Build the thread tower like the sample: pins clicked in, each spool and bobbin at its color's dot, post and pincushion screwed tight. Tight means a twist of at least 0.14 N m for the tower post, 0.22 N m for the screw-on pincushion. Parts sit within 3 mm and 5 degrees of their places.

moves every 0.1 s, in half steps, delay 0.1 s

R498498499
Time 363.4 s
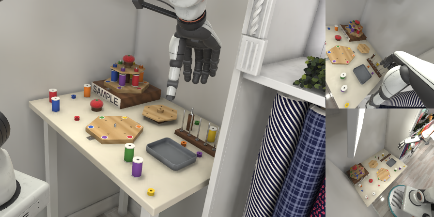C524 R523575452499600500538500593136t521485675i530648677m506649678r482650673l460647646e413521418

hold
Ri501500500m501500500r500485502l500497502
Ri503500500m502500500r501441491l502469509
Rm503500500r502417458l509424494
Ri502501500r503433425l510416453
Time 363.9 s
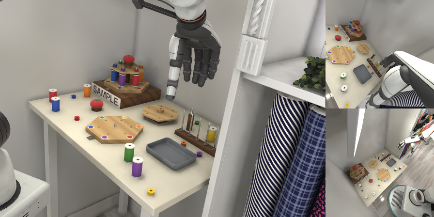C524 R523575452499600500538500593136t521485675i533648677m508649678r483585658l464604654e413521418

R499500502r502472437l506450436
Rl501488454
Rl500502481
Ri501499500r500500497
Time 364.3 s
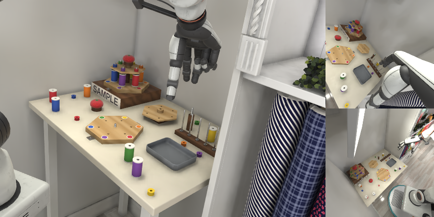C524 R524575452499600500538500593136t521484675i533648677m509649678r485557595l469554589e413521418

R499496504t500506502i501494501m500494500l501501496
R501494509t500511501i500490500m500488500
R504498520t500511501i500494499m500488500
R507506532t500511500i500496498m500488500
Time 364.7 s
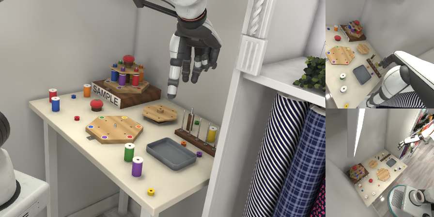C524 R524574453499600500538500593123t522493677i533636680m509640678r485557593l470555585e413521419

R509514543t500511500i500493499m500488500
R512520552t500511500i500489500m500488500
R514524559501502498500t500511500i500489500m500488500
R516526562501504498500t500511500i500489500m500488500
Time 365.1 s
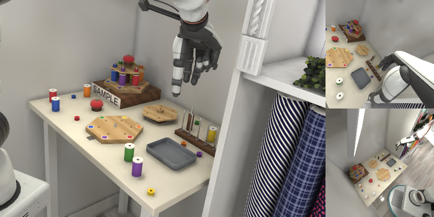C524 R526578464498600500538501593097t522507677i533626678m509624678r486557593l470555585e416521420

R515528564501508498500t500510500i500489500m500488500
R516528566503514499500t500509500i500489500m500488500
R515526564503518499500t500509500i500488500m500488500
R515526564501518496500t500509500i500488500m500488500
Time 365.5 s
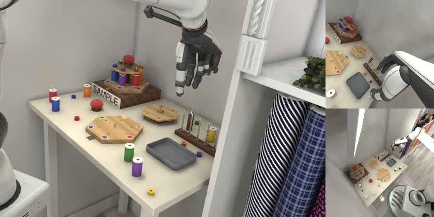C524 R530584478498600500545501589069t522520677i533611678m509608678r486557593l470555585e419522422

R515526564501518496500t500510500i500489500m500495500
R514526566501520496500t500510500i500494500m500496500
R517526564501518496500t500503499i500497499m500496499
R517526564501518496500t501515497i499491498m500490497r500501497l501501497
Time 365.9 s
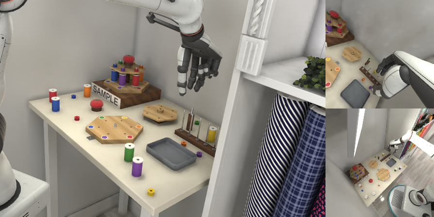C524 R534591494499600499559501581045t522532677i533599678m509598678r486557593l470555585e423523426

R515526564503518499500t500503500i500499500m501500500r500501500l501500500
R515526564503518499500t500508499i500497500m500498500r500500499l500500499
R517526564501518496500t499495501i501504501m500505501r500500502l500500501
R517526564501518496500m500503501l500500501
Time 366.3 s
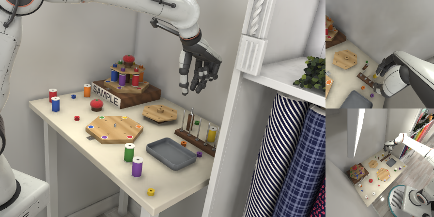C524 R538598508498600500569501572035t522539676i533595678m509595677r486557592l470556584e428525432

R515526564501518496500
R516526562501518498500
R517524564501518498500
R517526564501518496500
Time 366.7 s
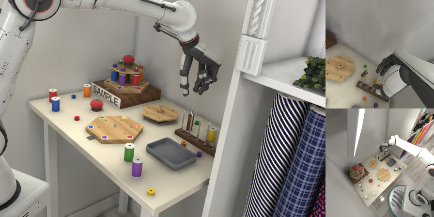C524 R541603521499600499577502563042t521535676i534598678m509598678r486557594l469556585e432527437

R514528559501516496500
R511532550501512498500
R508538534503508499500
R505544518
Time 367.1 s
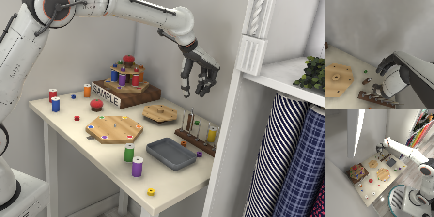C524 R544612534499600499584501554042t521535676i534598678m509598678r486557594l469556585e439533447

R501542504
R498538499501500498500
R498534499
R498528499
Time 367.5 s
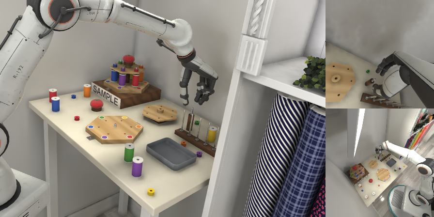C524 R545621535500600500584500554042t521535676i534598678m509598678r486557594l469556585e440534449

R499518497
R499512497
hold
R498500499
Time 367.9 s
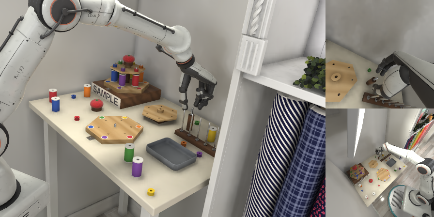C524 R545624535500600500584500554042t521535676i534598678m509598678r486557594l469556585e441535449

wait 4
R497496497
hold
hold
hold
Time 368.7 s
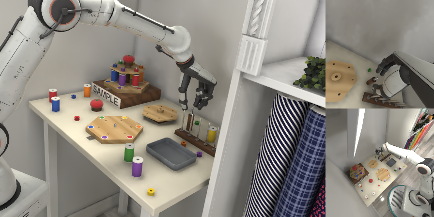C524 R545624535500600500584500554042t521535676i534598678m509598678r486557594l469556585e440534449

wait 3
R496516505t500505500i500495500m500495500
R494534511
R496540507i500495500m500495500
R497530501t500503500i500495500m500495500
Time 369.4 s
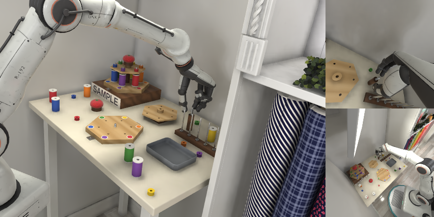C524 R544629536500600500584500554033t521539676i534593678m509594678r486557594l469556585e442536450

R499520497t500503500i500495500m500495500
R499512497t500503500i500495500m500495500
Rt500503500i500495500m500495500
R498500499t500503500i500495500m500494500
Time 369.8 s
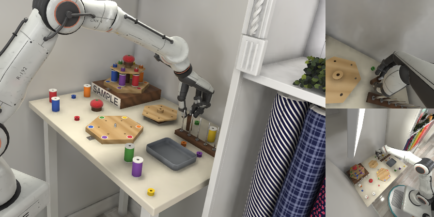C524 R544633536500600500584500554025t521542676i534588678m509588678r486557594l469556585e442536451

Rt500504500i500495500m500494500
Rt500499500i500494500m500499500
Ri500494500
Ri500494500
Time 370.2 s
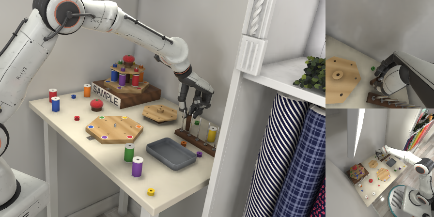C524 R544633536500600500584500554018t522543677i534581678m509584679r486557594l469556585e442536451

Ri500494500
Rt501511498i499496498m500494498r500500499l501500498
R497496497t501516496i498495497m499492497r500500496l501500496
R490484497t501516496r500500496
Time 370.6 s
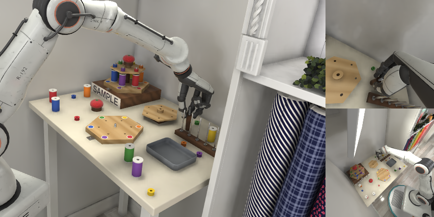C524 R544633536500600500584500554015t521543676i534575678m509583678r486557593l470556585e442536451

R481468494t501517495i498493497m499491496r500500496l501501496
R456462488t501519494i498492497m500489495r500500496l501501496
R429466479r500501496
R406472474t501521494i498490497m500487495r500501496l500501497
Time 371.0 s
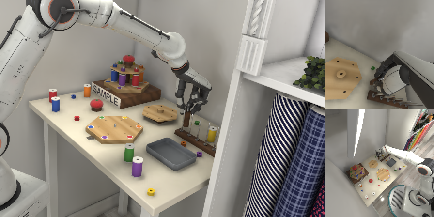C524 R537628534500600500584500554012t522546676i533576677m509583678r486557587l470557578e434531446

R395480472t502523493i498489496m499486494r500501496l500501497
R392486471t502526491i497488495m499484492r500501496l500501497
R393488472t502527491m499483492r500501497l500501497
R392488471r499501497l500501497
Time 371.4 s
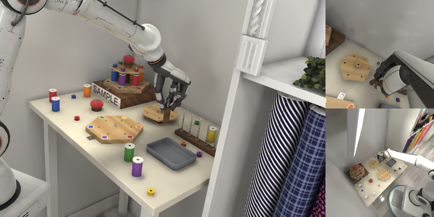C524 R518624529501600501584499554011t522547676i534574677m509583679r486558583l469558575e422524438

R392488471r499502498l500501498
R392490469
R400492472
R407492474
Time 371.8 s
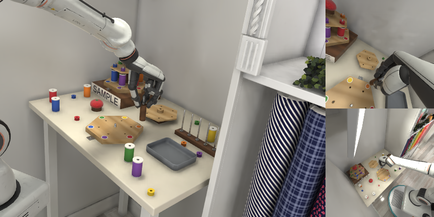C524 R495621523502600501584498554011t522547676i533574677m509583679r486560580l469559572e407520425

R417494477
R432500482
R447504487
R467508491499498504500
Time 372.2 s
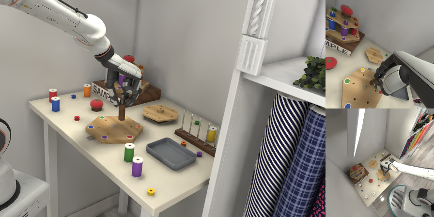C524 R477620518502600501584498553011t522547676i533574677m509583679r486560580l469559572e399520413

R483512494
R492510498t501524491i498491496m499484492r500502499
Rt501519495i498494498m499487494
R500498500499500502500
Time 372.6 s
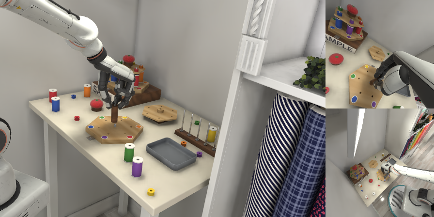C524 R472622516501600500584499554011t522547676i534574677m509583679r486560580l469559572e397521410

hold
Rt500519494i498493497
hold
hold
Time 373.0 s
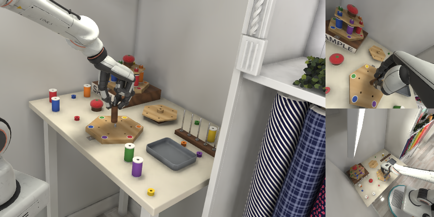C524 R472622517500600500584500554012t522547677i533575678m508584679r486561579l469559572e398521411

R500500500
R502500501
hold
hold
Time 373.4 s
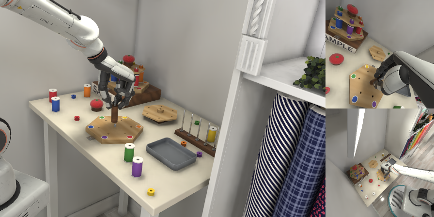C524 R473622517500600500584500554012t521547676i533575678m508584679r486561579l469559572e398520411

R501500498
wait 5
R506508508496500501500
R510516514492500504500
R507518511492500504500
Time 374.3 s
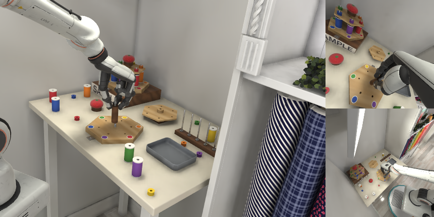C524 R473623517500600499584501554012t521547676i533575678m508584679r486561579l469559572e399520412

R503512503
R501510498
R499510497
R498508499
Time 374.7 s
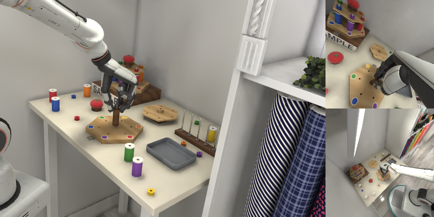C524 R474627519498600495584505554012t521547676i533575678m508584679r486561579l469559572e401520417

R500504500
Rt499522492m500485492
Rt500525491i498491497m500483492
Rt500527490i498490496m500482491
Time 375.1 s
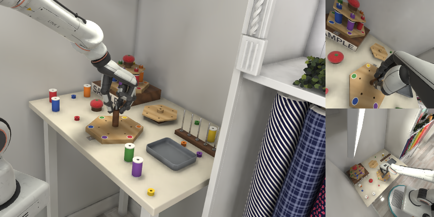C524 R474627519498600495584504554011t521547676i533575677m508583678r486561579l469559572e401520417

hold
R501502498502502501500i498491496
R499502497505510497500m498482491
R497502497508522496500
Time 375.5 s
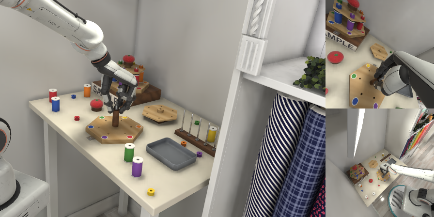C524 R474627519498600496585504553011t521546676i534574677m510583678r486561579l469559572e401520416

R497502497505544497500
R499502496503566499500
R501502496500578500500
R501502496498580499500
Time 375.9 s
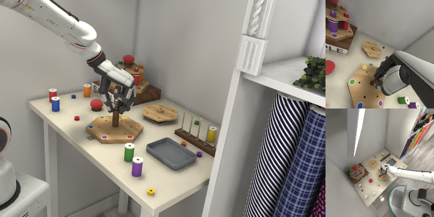C524 R474627519500600501598500517010t520548675i534574677m509585679r486561579l469559572e404520422

R502500494497582501500
R500500494497584501500
R500500494497574501500t502526491i497492497m499479490
R498500493497558501500
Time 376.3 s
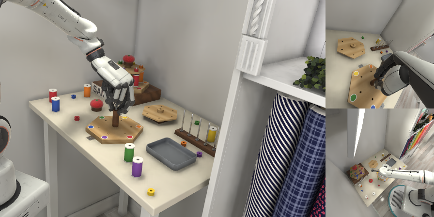C524 R475627519501600501591500458010t520548676i534574677m509585679r486561579l469559572e410523439

R496500492499534502500
R496500492499512502500
hold
hold
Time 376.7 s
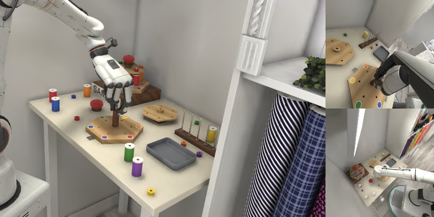C524 R475627518500600501580500440011t521548676i533575677m510585678r486561579l469559572e411524443

hold
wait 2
R499500496500510500500
R503500499500522500500
R503500497499542502500
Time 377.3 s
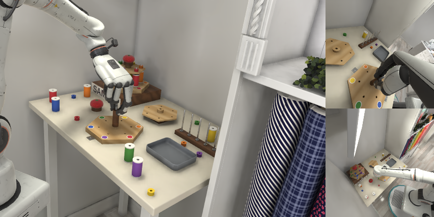C524 R475627518500600501578500438011t521547676i533574677m510585678r486561579l469559572e412524444

R503500497499562502500
R502500494500570500500t503526491
R502500494500572500500
R502500494499572502500
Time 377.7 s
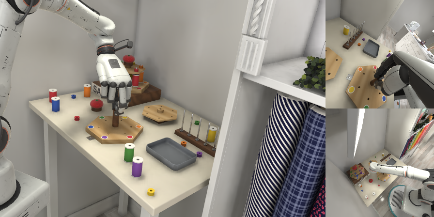C524 R475628518501600500540500408011t520547676i533574677m510585678r486561579l469559572e419530456

R500500494499572502500
R500498494500572500500
R499498496502572501500
R497498495502574501500
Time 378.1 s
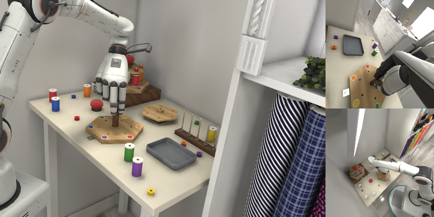C524 R475628517501600500486500401011t520547676i533574677m510585678r486561579l469559572e427536463

R497498495501572503500t504526491i498493497m498478489
R497500495501572503500
R497500497502572501500
R497500497502570501500
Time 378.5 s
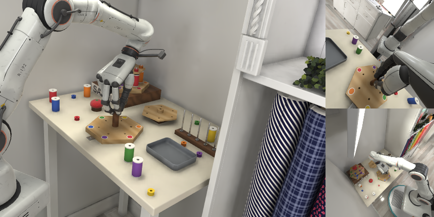C524 R475628516500600500435500424011t521547676i533574677m510585678r486561579l469559572e434538462

R497500497502568501500
R496500499502560501500
R496498499502546501500
R496498499502524501500
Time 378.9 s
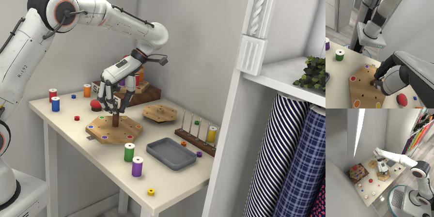C524 R475628516500600499409500458011t521547676i533574677m510585678r486561579l469559572e437537458

hold
hold
hold
hold
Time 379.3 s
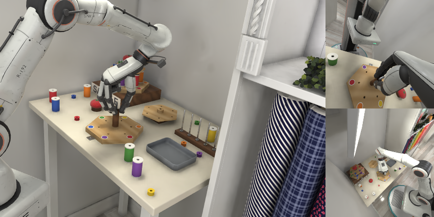C524 R474628516500600500405500469011t521547676i533574677m510584678r486561579l469559572e437537457

hold
Rt502513496i499496499m498488495
R499498497t499500500i500499500m500499500
R499498497500496500500t500499500i500501500m500501500
R499498497501490498500t500499500i500502500m501502500
R498498499501476498500t500499500i500503500m500502500
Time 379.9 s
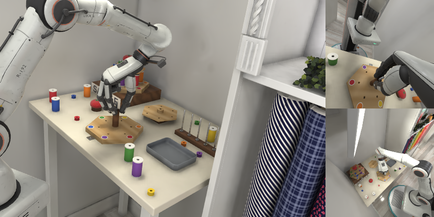C524 R474628516500600500405500468014t521545676i534575678m510586679r486561579l469559572e437536457

R500498500500460500500t500498500i500503500m500502500
R502500501500444500500t500492500i501514500m500507499r500498505l501498504
R502500501498432499500t500491500i501518500m499506499l500498504
R502498501498426499500t500495500i499513500r500497509l501497508
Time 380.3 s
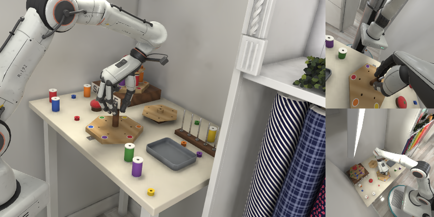C524 R475628516500600501418501443023t521542676i534582678m510590679r486561580l469559573e436538460

R502498501498426499500t500501500i499504500r500499506l500499505
R502498501498426499500r500500505l501500504
R502500501499426497500r500500503l501500502
R501500503499426497500r500500503l501500502
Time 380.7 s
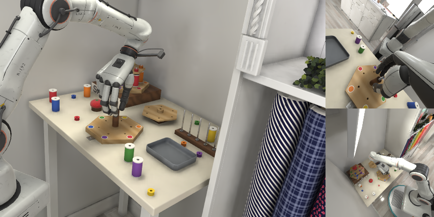C524 R475628517499600501460501408035t521538676i534594678m509594678r486558589l469556581e430537463

R499498502499426497500l500500502
R499498502499426497500r500499502l500500502
R499498502499426497500
R499498502498428499500r500499501l501499501
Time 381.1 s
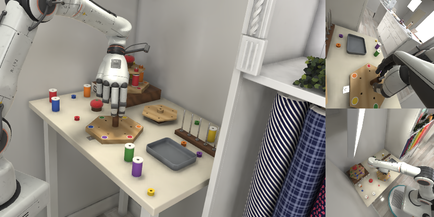C524 R475628517499600501515501401034t521539676i534594678m509594678r486558592l469556583e422532459

R498498499499426497500
R498498499501426498500
R496498501501428498500
R496498501501426498500
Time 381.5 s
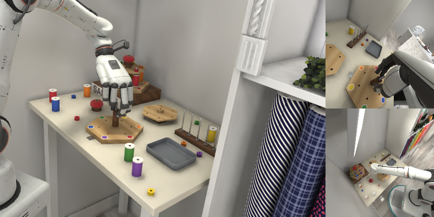C524 R475628518499600500570500429034t521539676i534594678m509594678r486557593l470555584e413525446

R496498499501428498500
R496498499503426499500
R496498499502426501500
R495498496502428501500
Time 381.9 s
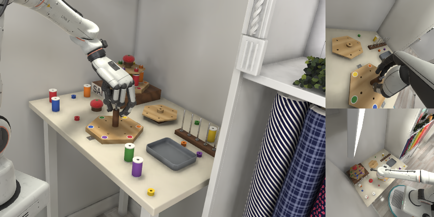C524 R475629519500600499595500470034t521539676i534594678m509594678r486557593l470555584e408522434

R497498497503426499500
R497498497503428499500
R497498497503430499500
R497498497503440499500
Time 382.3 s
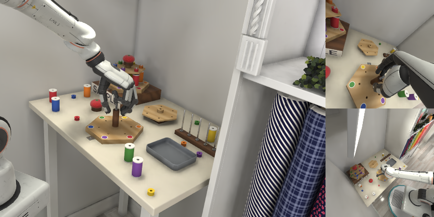C524 R473629518499600499595501531034t521539676i534594678m509594678r486557593l470555584e402520418

R499498496503452499500
R501498496503456499500
R501498496502460501500
R501498496502466501500
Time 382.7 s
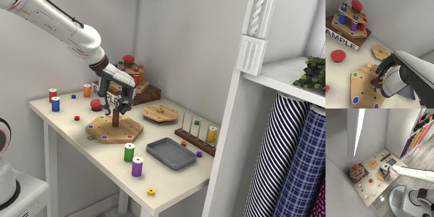C524 R473629518500600499579501561034t521539676i534594678m509594678r486557593l470555584e400520414

R503498499502468501500
R501498498502468501500
R501498496500470500500
R501498496500470500500
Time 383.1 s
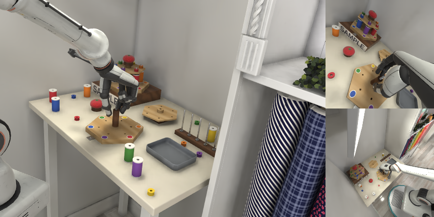C524 R473629518500600499558501581034t521539676i534594678m509594678r486557593l470555584e399520414

R501500498502468501500
R501500498502468501500
R501500498500468500500
R501500498499462502500
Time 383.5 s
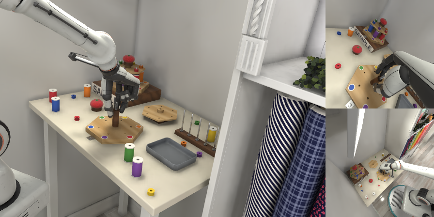C524 R473629517500600500540500592034t521539676i534594678m509594678r486557593l470555584e400520416

R501500498499454502500
R501500496500448500500
R501500496500440500500
R501500496499432502500
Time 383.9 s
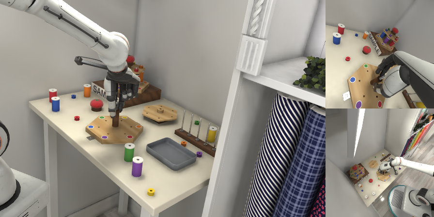C524 R473629517501600500507500600034t521539676i534594678m509594678r486557593l470555584e405520421

R503500499499428504500
R503502497499428504500
R501502496499426502500
R501500496497426501500
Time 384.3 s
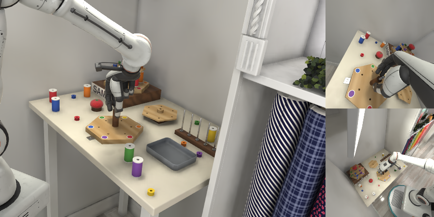C524 R473629517501600501449500586034t521539676i534594678m509594678r486557593l470555584e420523432

R503500497497428501500
R503502497496428501500
R503502497496436501500
R501502498495450503500
